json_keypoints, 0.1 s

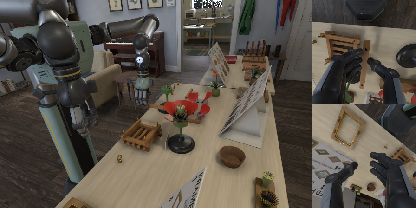R 525 -367 322, 1 0 -100, -59 81 0, 30, tips 0 -25 145, 23 23 147, 0 23 147, -23 23 147. L 456 89 153, 0 -11 -99, 2 99 -11, 10, tips 0 17 145, 23 -11 146, 0 -11 146, -23 -12 146. Base. Camera 899 -657 607, -40 79 -48, 91 41 -7
{"right": {"points": [523.7, -367.5, 441.9, 539.2, -387.3, 322.0, 509.9, -347.4, 321.8], "thumb": [0.0, -24.8, 144.7], "index": [23.0, 23.4, 146.9], "middle": [0.0, 22.5, 146.6], "ring": [-23.0, 23.0, 146.5]}, "left": {"points": [456.6, 103.2, 271.9, 456.7, 104.3, 151.0, 456.1, 74.7, 154.4], "thumb": [0.0, 16.6, 144.6], "index": [23.0, -10.8, 146.3], "middle": [0.0, -10.9, 146.5], "ring": [-23.0, -11.6, 146.2]}, "base": [0.0, 0.0, 0.000]}

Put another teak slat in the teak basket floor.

{"right": {"points": [523.8, -368.8, 441.4, 539.4, -388.6, 321.4, 509.9, -348.4, 321.3], "thumb": [0.0, -24.6, 144.7], "index": [23.0, 23.0, 146.5], "middle": [0.0, 22.6, 146.7], "ring": [-23.0, 23.1, 146.4]}, "left": {"points": [457.9, 63.6, 260.2, 457.5, 60.7, 139.8, 456.4, 40.8, 142.0], "thumb": [0.0, 2.9, 138.6], "index": [23.0, -4.4, 143.9], "middle": [0.0, -2.7, 143.3], "ring": [-23.0, -4.7, 143.4]}}
